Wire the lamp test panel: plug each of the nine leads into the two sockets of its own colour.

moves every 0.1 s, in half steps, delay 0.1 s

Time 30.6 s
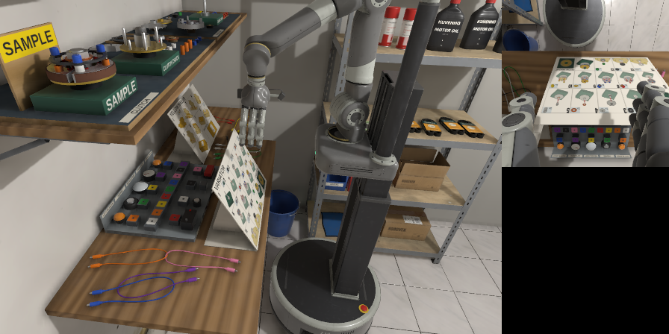C534 R506631507500600500484500401152t500408676i530590678m500590678r470590678e594520523

hold
Ri500503499r500503499
Ri500513494r500513494
Ri500520490r500520490
Ri500528482r500528482
Ri500522485r500522485
Ri500515489r500515489
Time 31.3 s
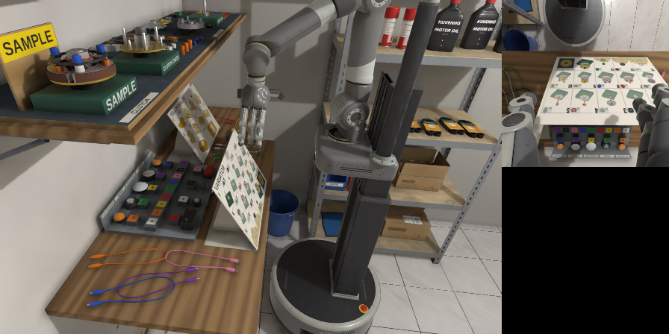C534 R506631506500600500484500401152t500407676i530617663m500590678r470617663e594520523

Ri500508494r500508494
hold
Rt500501500m500499500
R500490500t500509500m500491500
R500476500t500512500m500488500
R500478500t500511500m500489500
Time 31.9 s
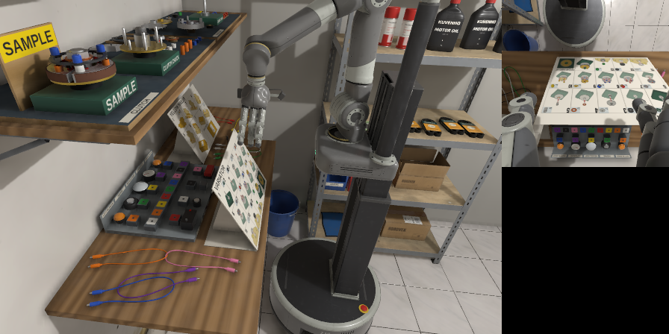C534 R506630506500600500484500401152t500409676i530624658m500588679r470624658e594520523

R500490500t500509499m500490499
R500498500t500508499m500489499
Rt500507500m500489500
Rt500507500m500488500
Rt500507500m500488500
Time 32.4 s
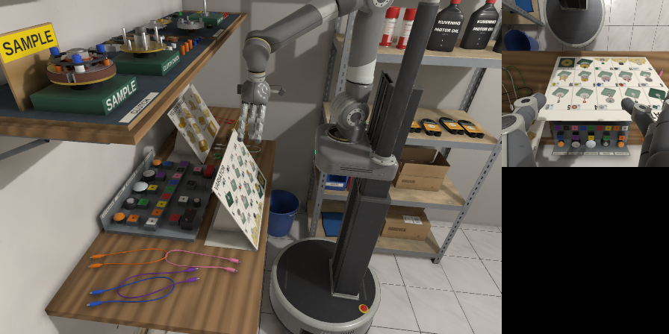C534 R506627506500600500484500401121t500425676i530624658m500569678r470624658e595520524

Rt500507500m500488500
Rt500508500m500488500
Rt500508499m500488499
Rt500509500m500488495 B500500503
Rt500510500m500488489 B500500509
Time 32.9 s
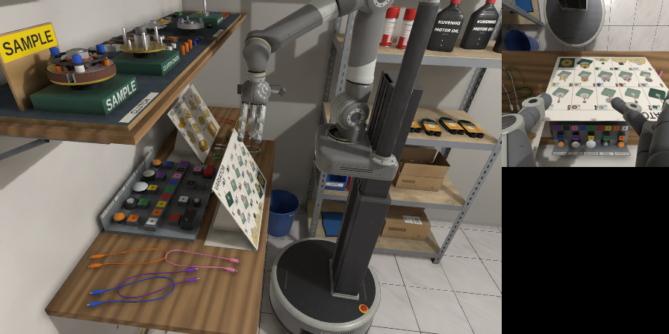C534 R506627506500600500484500401090t500435676i530624658m500549678r470624658e595520524

Rt500510500m500486483 B500500516
Rt500510500m500489487 B500500524
Rt500509500m500489493 B500500531
Rt500511493m500490498 B500500538
R501500498t500512489m500494499 B500500544
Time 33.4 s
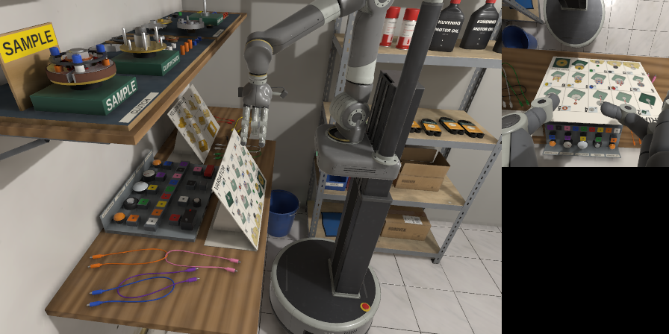C534 R507627497500600500492500400059t500448676i530624658m500530661r470624658e595520522

Rt500512485m500494499 B500500550
Rt500513487m500495500 B500500555
Rt500510491m500496500 B500500561
Rt500508496 B500500566
Rt500505499 B500500569
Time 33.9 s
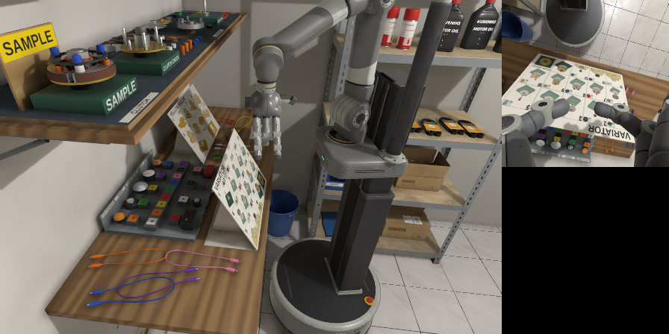C534 R515627476500600500514500401031t500467658i530624658m500522660r470624658e596520519

Rt500505500 B500500573
R500500500 B500500576
Rt500504499i500500499m500495498r500500499 B500500578
Rt500501500i500501499m500499500r500501499 B500500580
Rt500502500i500501499m500497499r500501499 B500500581
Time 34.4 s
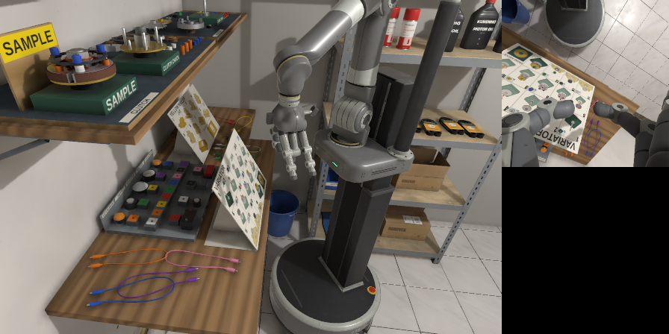C534 R532627450500600500542500409023t500473657i530622659m500520659r470622659e597520514

Rt500506498i500499500m500492496r500499500 B500500582
Rt500503500i500504496m500502500r500504496 B500500582
Rm500504501 B500500581
Ri500505496m500506503r500505496 B500500579
R500500500i500505496r500505496 B500500577
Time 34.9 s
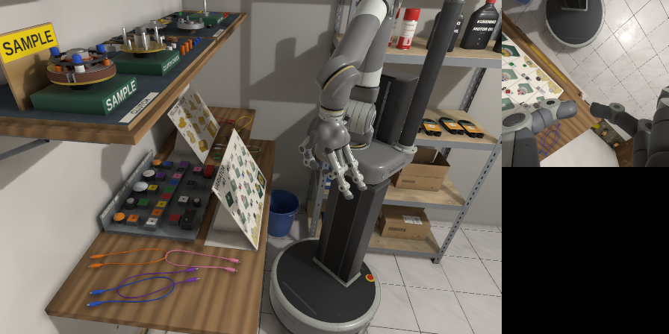C534 R558627430500600500568500427020t500476657i530621661m500520659r470621661e600520511

Ri500505496r500505496 B500500574
Ri500502498r500502498 B500500570
B500500566
B500500561
B500500556
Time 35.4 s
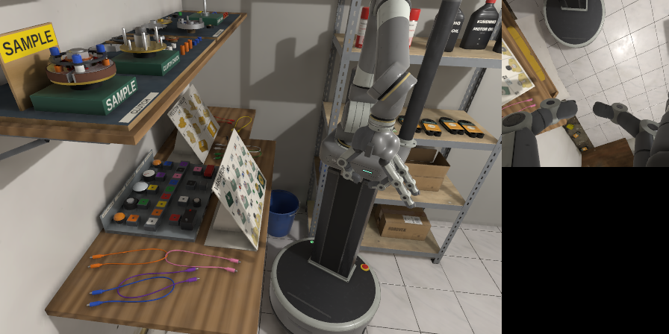C534 R586627419500600500585500448021t500476657i530624657m500521660r470624657e603520508

B500500551
B500500545
B500500539
B500500532
B500500525
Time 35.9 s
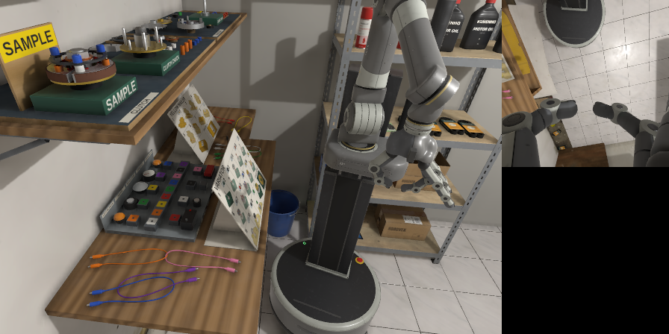C534 R603627416500600500593500463022t500476657i530625657m500521660r470625657e605520507

R497500500 B500500518
B500500511
B501500503
B509500493
B523500482
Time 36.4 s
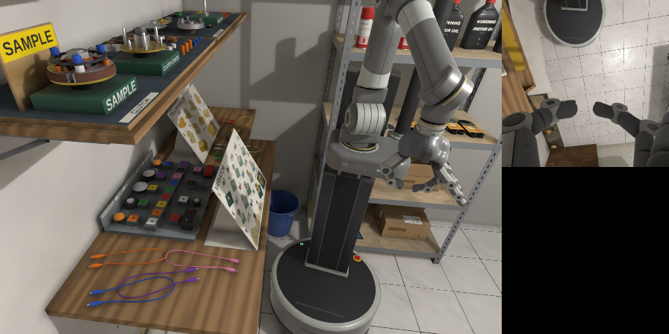C534 R609627416500600500595500468022t500476657i530625657m500521660r470625657e606520506

B538499471
R493502492 B549498463
B555498459
B556498459
B553498460
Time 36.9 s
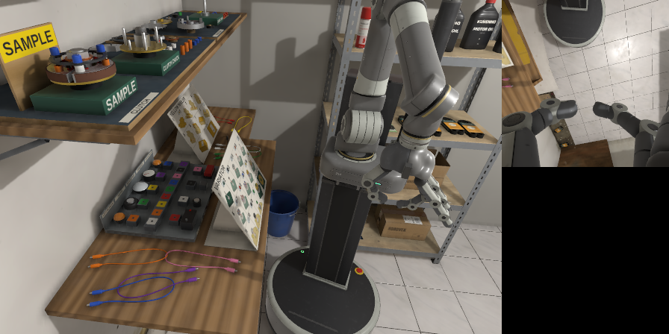C534 R586627394500600500590500456022t500476657i530625657m500521660r470625657e593520482

B546498465
B534499474
B520499486
R506498505 B507500494
B500500490
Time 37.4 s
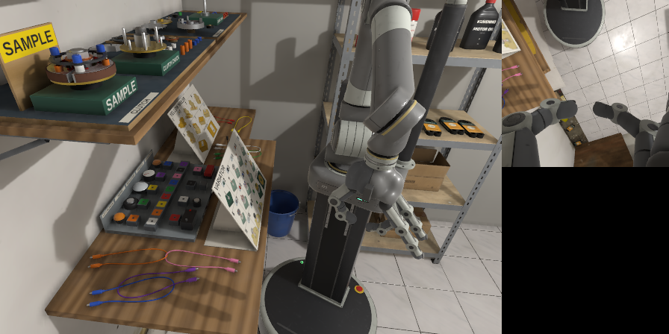C534 R566628379500600501585500447022t500476657i530625657m500521660r470625657e585520469

B499500477
B499500463
R496500499 B500500451
B500500442
B500500435
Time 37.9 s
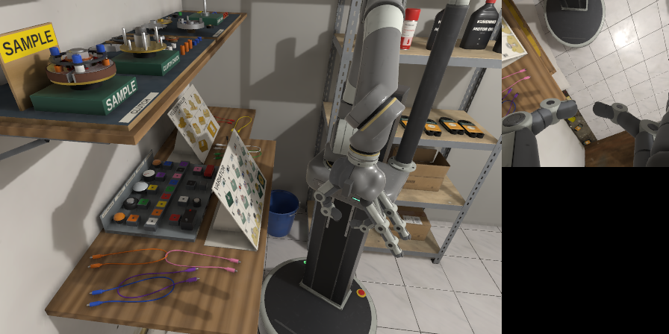C534 R556627383500600500579500439022t500476657i530625657m500521660r470625657e583520470

R497500500 B500500430
B500500427
B500500428
B500500431
B500500437
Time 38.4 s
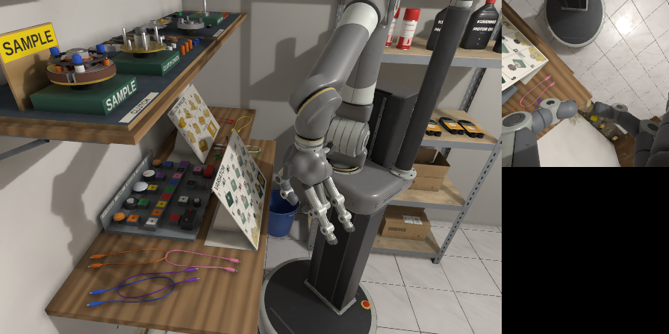C534 R530627396500600500560500420022t500476657i530625657m500521660r470625657e580520473

B500500445
B500500455
R501500498 B500500467
B500500480
hold
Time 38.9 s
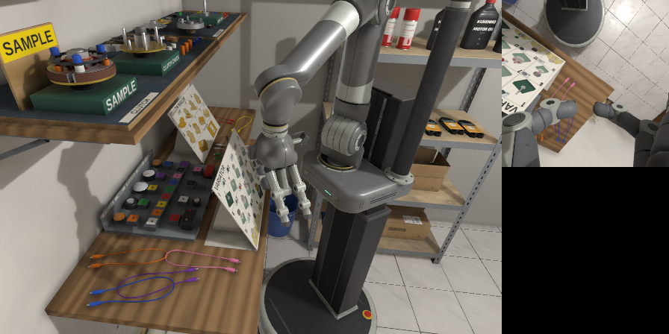C534 R514627411500600500542500409022t500476657i530625657m500521660r470625657e578520475

R503500500
hold
hold
hold
R500502500
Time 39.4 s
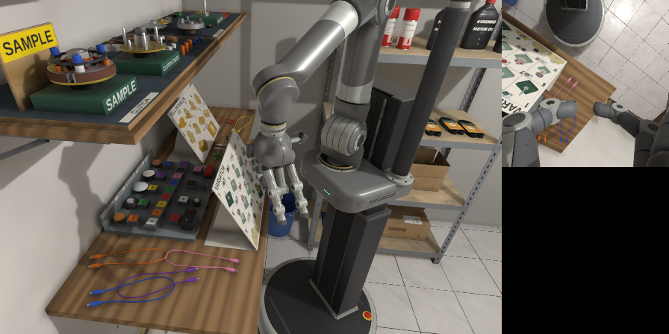C534 R514627411500600500542500409022t500476657i530625657m500521660r470625657e579520475

R500510500e500510500
R500522500e500524500
R500536500e500536500
R500548500e498540499
R500550500e497542498
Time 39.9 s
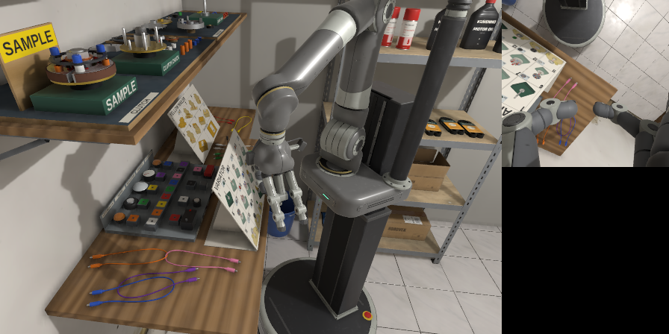C534 R514635411500600500542500409022t500476657i530625657m500521660r470625657e578527475

R500546500e498542499
R500540500e502542501
R502540501e502542501
R500540500e502540501
R500540500e500540500
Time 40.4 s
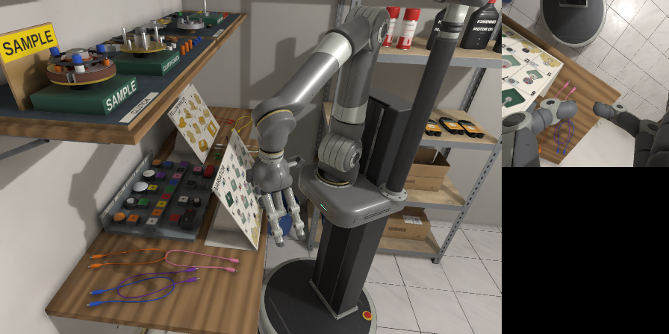C534 R514647411500600500542500409022t500476657i530625657m500521660r470625657e578537475

R499538502e502540501
R499530502e505540504
R500516500e505528504
hold
hold
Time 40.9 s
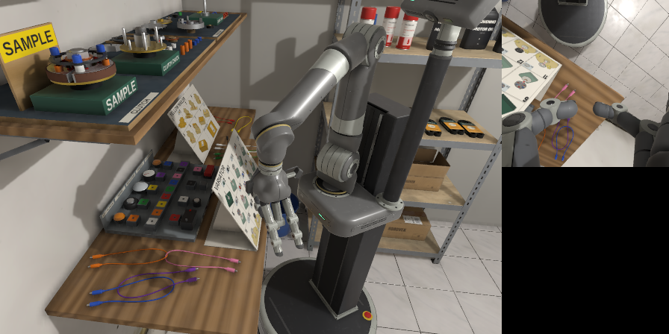C534 R514654411500600500542500409022t500476657i530625657m500521660r470625657e579547475

hold
hold
R497502500500502500500
R480508497496508502500
R457518490491518506500
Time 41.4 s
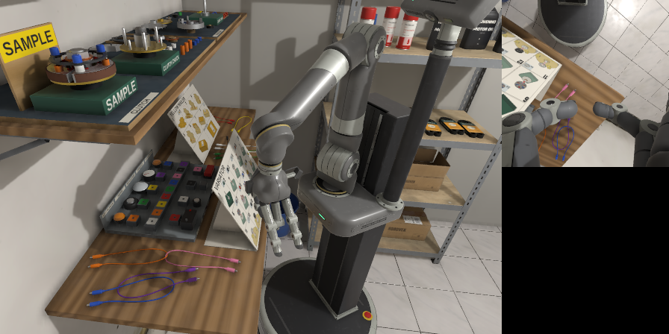C534 R512655410499600499539499408022t500476657i530625657m500521660r470625657e578547475

R435528487483534512500
R420534483475548516500
R419534485471556516500
R421534486466560515500
R428530486463558512500
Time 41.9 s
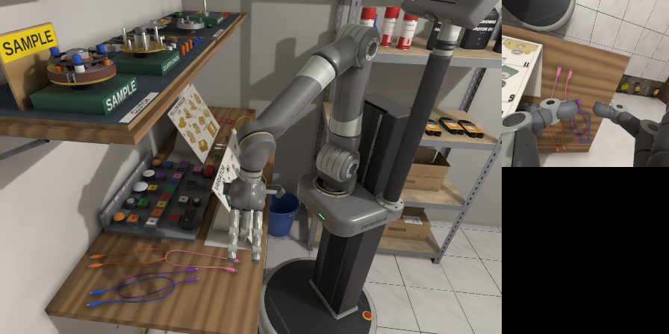C534 R491664405483597480496480402022t500476657i530625657m500521660r470625657e571547470

R436528489463558510500
R443526490464556508500
R447524490465552506500
R453520490468546503500
R459520492472542501500
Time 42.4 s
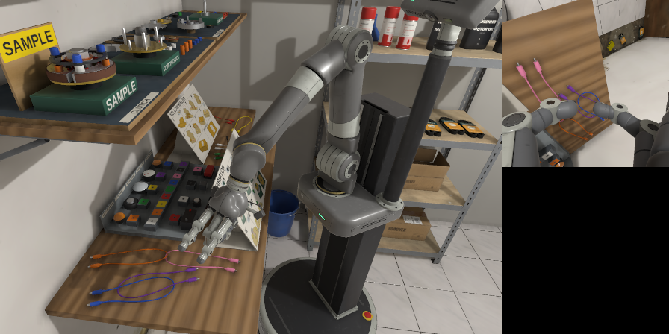C534 R477670402466587465456452424022t500476657i530625657m500521660r470625657e566548468

R462518494474538501500e470506497
R475512496480528500500
R484506498487518500500
R491504496492510501500
R492502494493510500500
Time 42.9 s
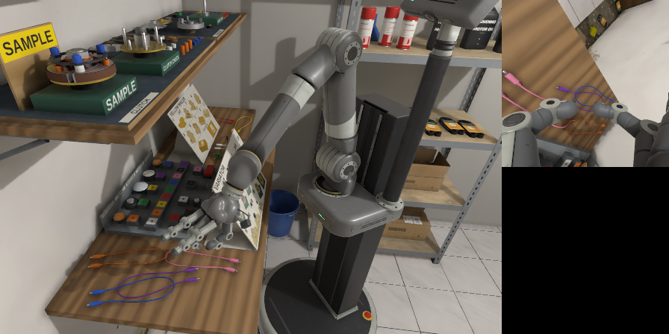C534 R469673400456581460439441448022t500476657i530625657m500521660r470625657e560549466

R488502499493510500500
R490504497493508500500
R490506497493508500500
R491504496493508500500
R493504500496510499500e475506526
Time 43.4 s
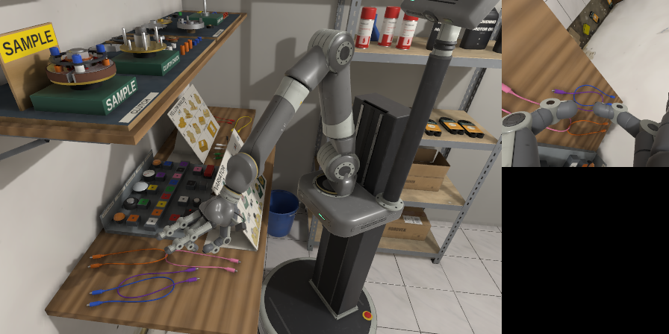C534 R466675399453578459434438458022t500476657i530625657m500521660r470625657e555550468

R493508502496510499500e465508534
R490504500493510500500e462510541
R480504493487516498500e448520553
R470508490480526497500e426532562
R463512490475532496500e415542564
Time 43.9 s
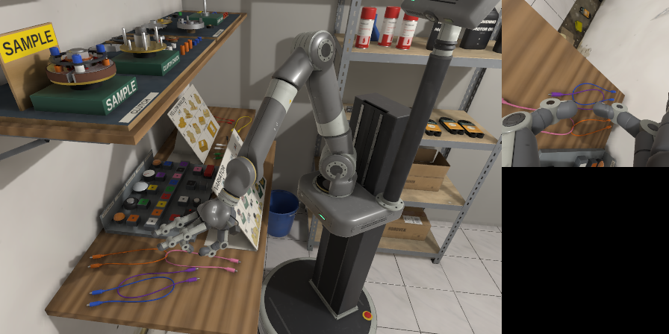C534 R461677398448575459427436476022t500476657i530625657m500521660r470625657e540555482

R460514487472536497500
R454520488468544496500
R446526485464550495500
R436530482462554494500
R428534479459560494500e402590497
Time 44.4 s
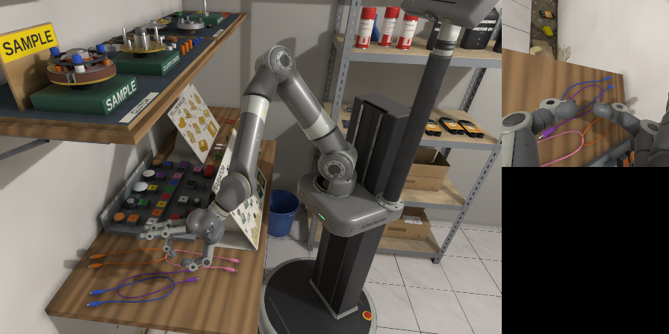C534 R448682395436567462423440524022t500476657i530625657m500521660r470625657e520568491

R418538476457562498500e404598481
R411542476456562499500e413600463
R405544474459558502500e423600453
R400546470462554504500e433602445
R399548472465544506500e446600442
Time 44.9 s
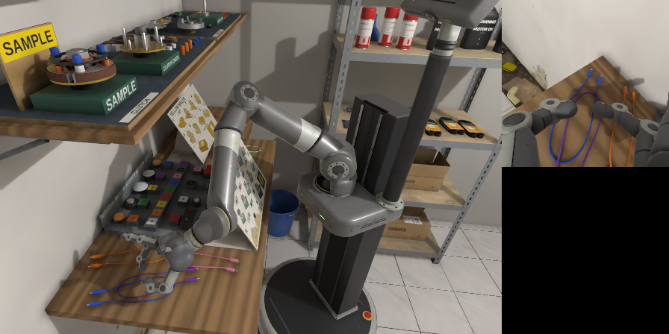C534 R423692389420557479453465581022t500476657i530625657m500521660r470625657e495594485

R403548473471534508500e457596448
R422546481480524507500
R445542487489512504500
R472526491495504504500
R493522500
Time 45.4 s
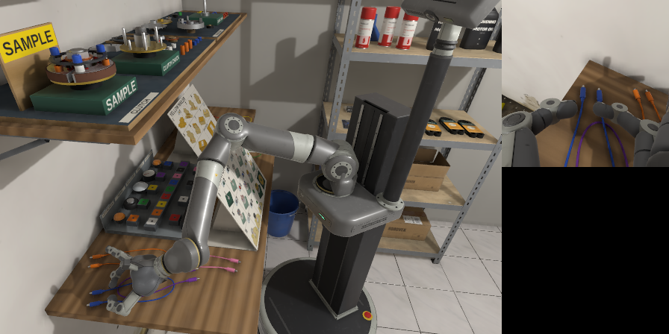C534 R402702383414549488477482596022t500476657i530625657m500521660r470625657e485618472

hold
hold
R486516502
R472524501
R466536502
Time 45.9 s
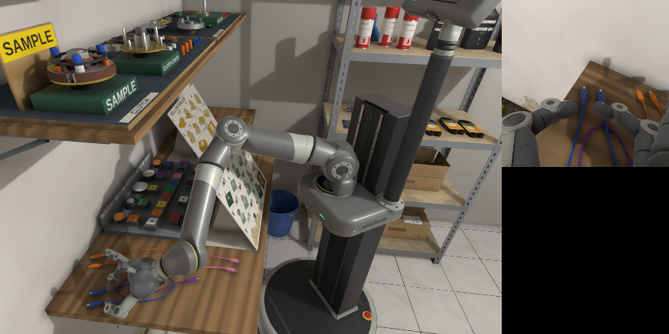C534 R398704382413548488477482596022t500476657i530625657m500521660r470625657e484620471

R466540502502500497500
R469542502
R473538500e495532494
R485532496e495530496
R488516499t500499501
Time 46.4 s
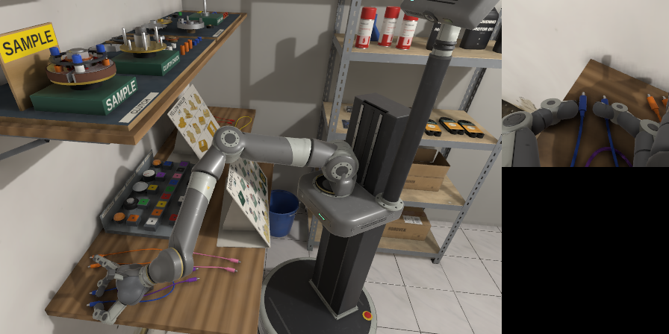C534 R391711382414550488477482596020t500477657i530625657m500521660r470625657e483627468

R490516500
Rt500498502
hold
hold
Rt500504501m500495500
Rt500505501
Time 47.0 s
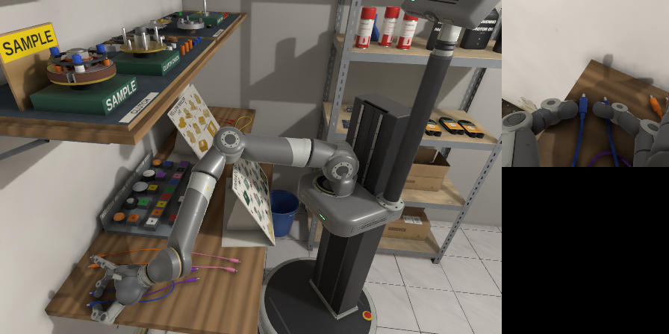C534 R390711381414550487476483596020t500477657i530625657m500521660r470625657e483627468

Rm500495500
Rt500504501m500495500
Rt500504500m500495500
R495512506t500504500m500495500
Rt500504500m500495500
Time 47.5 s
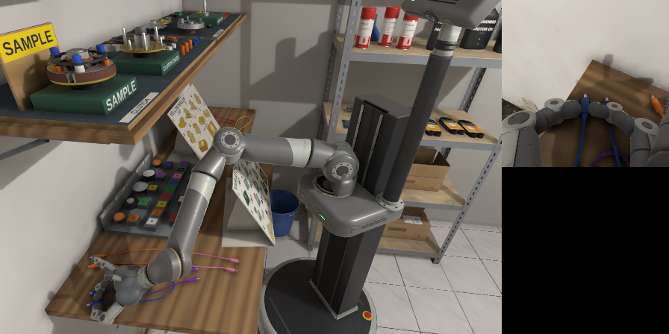C534 R390711381414550487476483596007t500482658i530625657m500513660r470625657e483627468

Rt500505500m500495500
Rt500505500m500495500
Rt500502498i500499501m500495497r500499501
R498514503t500507495i500495505m500487491r500495505
Rt500512491i500493506m500479484r500493506
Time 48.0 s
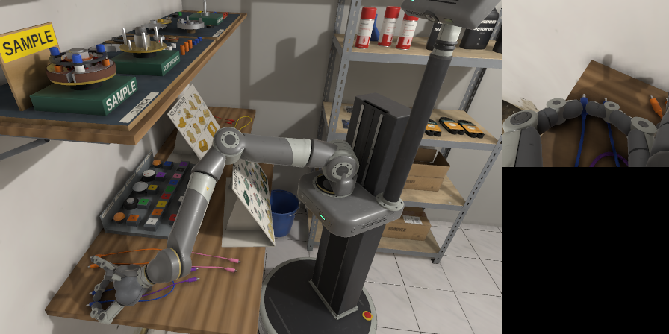C534 R390711381414550488477483596004t500483659i530624657m500511661r470624657e483627468

R498510503t500514491i500493506m500477484r500493506
R499506504t500516491i500490507m500476484r500490507
R500498503i500493505r500492506
R500490500i500495504m500476483r500493505
R500482497
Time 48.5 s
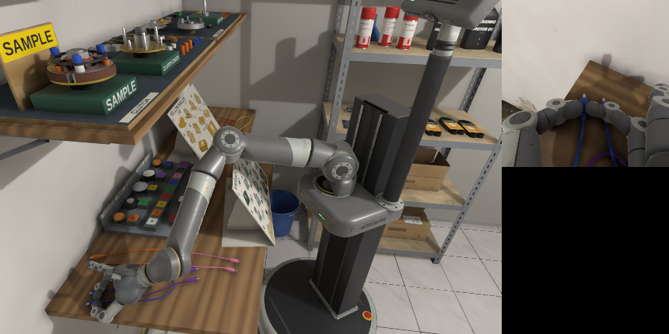C534 R390710382414550489477481595003t500484659i530607671m500511661r470609670e483626468

R498472499
R499474502t500512492i500499500m500480486r500501500
Rt500509495i500497502m500485491r500500499
Rt500508495i500497502m500487492
Ri500496502r500498501
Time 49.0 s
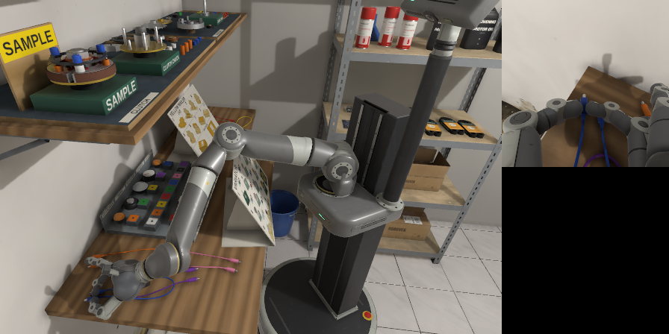C534 R389705382414550489477481595003t500484659i530607671m500511661r470605671e484623468

Ri500499500r500494503
Rr500493504e502492494
Ri500497501r500495503e508472479
Ri500495503r500496502e514460465
Re517458460
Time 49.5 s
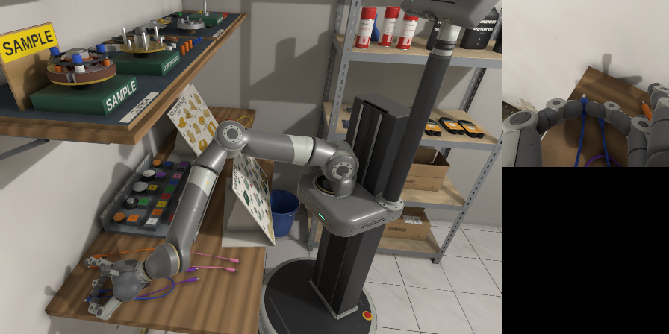C534 R389705381414549488476481595004t500484659i530602673m500511661r470599675e486618464

Ri500495502m500486491r500499500e520458457
Ri500498501r500499500e520462457
Rr500498500e521466458
Ri500498501m500487492r500497501e522468457
Ri500498501e524472455
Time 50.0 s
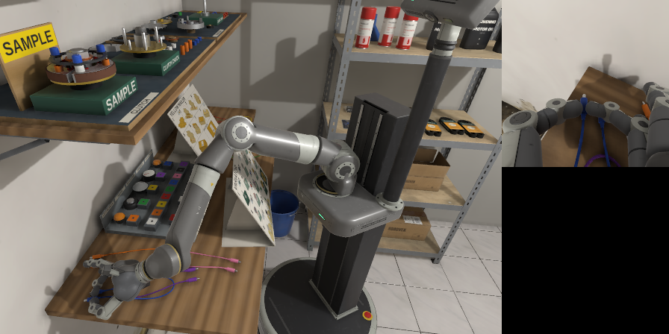C534 R390706381414549488476482595004t500484659i530599675m500511661r470596676e490610455

Re524476455
Ri500499500e525478456
Re526480455
Re526484455
R500498500i500498500e524486458
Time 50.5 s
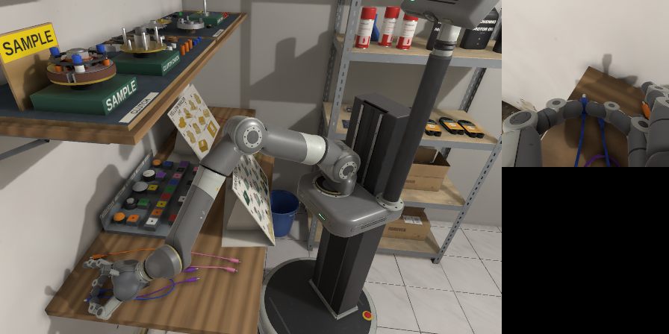C534 R390706381414549488476482595004t500484659i530596676m500511661r470594676e498602440

Re516492472
hold
hold
hold
R507474500
R518448503t500509495i500501500m500485490
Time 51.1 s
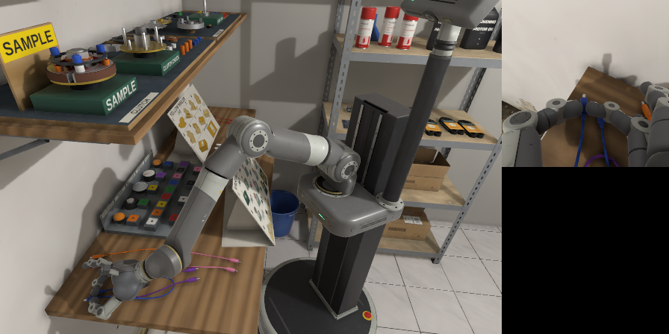C534 R390705381414550488477481595004t500484659i530594676m500511661r470594676e500601437

R540424507504500501500t500510494m500483489
R560414507510500500500m500484489
R571408508519500502500t500512493m500481487
R577408510523500502500t500513492m500478485
R579408511525502504500t500515490m500476482
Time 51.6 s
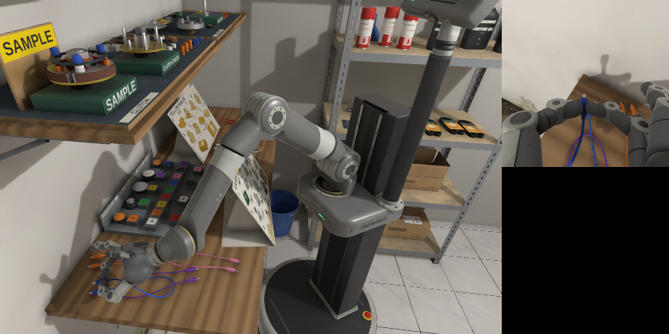C534 R404682383413549492476472593003t500484659i530595676m500511661r470594676e517578439

R580408510526504505500t500517489m500473480
R578410509521508506500t500519487m500471477
R578410509514512505500m500470476
R574406511506514505500
R572402511496514505500
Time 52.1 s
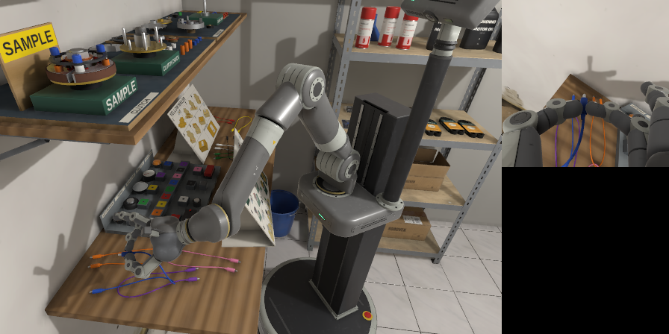C534 R426657387411545505483456588003t500484659i530595676m500510661r470594676e539562443

R564400511485512506500
R557396510476512509500
R552390511468514513500
R543388512462514517500
R534386511458516516500
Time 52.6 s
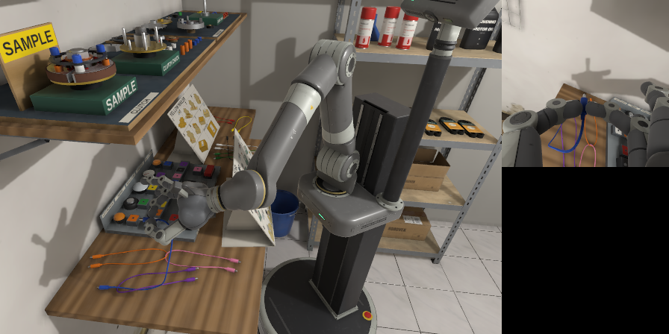C534 R441631390408539507495471596003t500484659i530595676m500510661r470594676e555553453

R527384510459518512500
R522382511464518505500
R520388513470518500500
R518408523480514497500
R513434530487508498500
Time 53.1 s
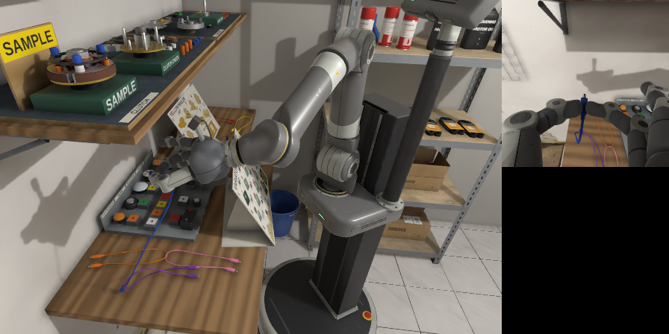C534 R449599393406534509512507599003t500484659i530595676m500510661r470594676e569548464

R506466522493504500500t500517489i500498501m500474481r500498501
R501490508t500514491i500494503m500479485r500494502
Rt500510493m500484489
Rt500510494i500498501m500484490r500498501
Ri500502499r500502499
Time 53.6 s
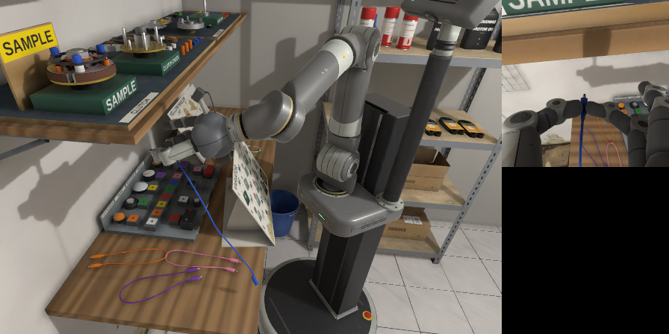C534 R451590397407536510516514598003t500484659i530591678m500510661r470590678e573547468

hold
Ri500503499r500503499
hold
hold
hold
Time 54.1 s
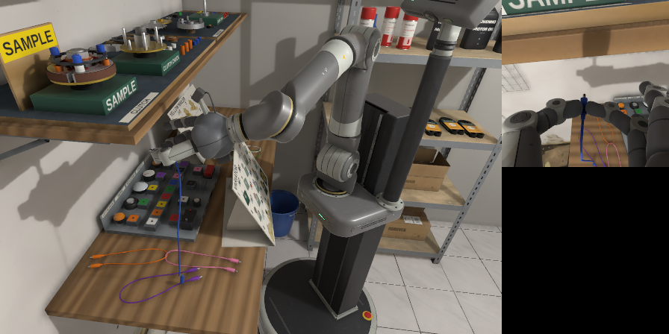C534 R451590397407536510516513598003t500483659i530594677m500510661r470593677e573547468

hold
hold
hold
hold
hold
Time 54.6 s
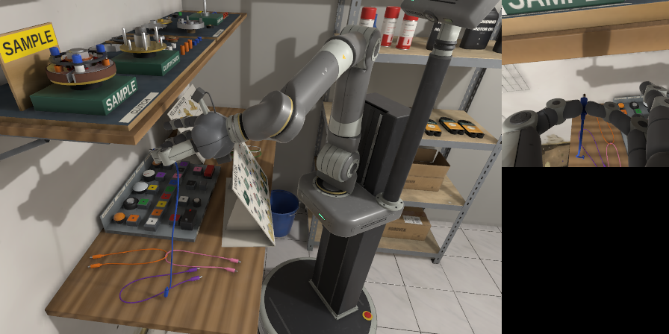C534 R451590397407536510516513598003t500483659i530594677m500510661r470594677e573547468

hold
hold
hold
hold
hold
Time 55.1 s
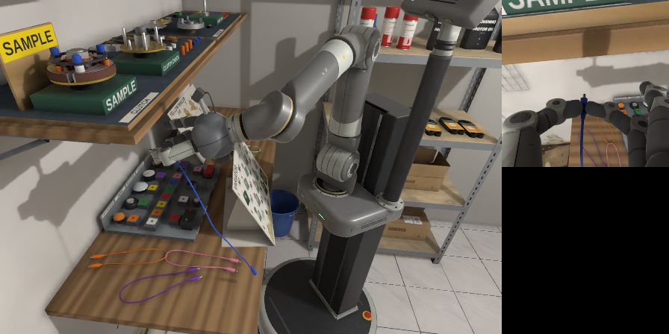C534 R451590397407536510516513598003t500483659i530594677m500510661r470594677e573547468

hold
hold
hold
hold
hold
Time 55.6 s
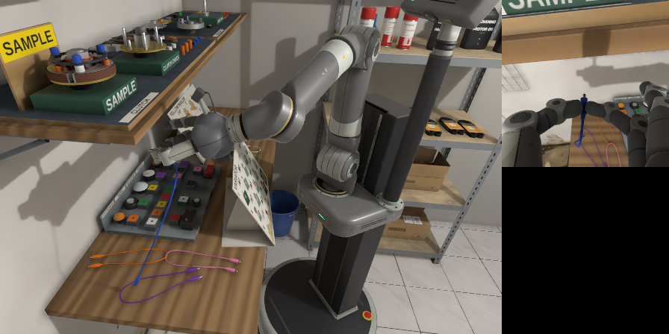C534 R451590397407536510516513598003t500483659i530594677m500510661r470594677e573547468

hold
hold
hold
hold
hold
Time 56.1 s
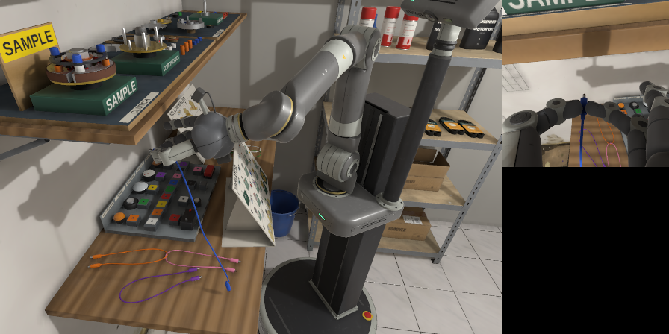C534 R451590397407536510516513598003t500483659i530594677m500510661r470594677e573547468

hold
hold
hold
hold
hold
